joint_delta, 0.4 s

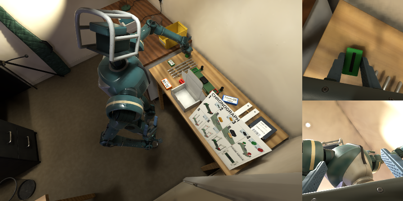R joints -40 11 2 94 -22 108 -47, 148 -188 1000, 23 53 82, 46 68 -57, 110. L joints 58 67 -88 75 -118 48 64, 490 533 852, 28 24 -93, 66 -75 1, 32. Torso joints 492. Base. Camera 260 -511 1896, -11 47 -87, 99 -1 -13

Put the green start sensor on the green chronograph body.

L504505502507501506499468 B500500500
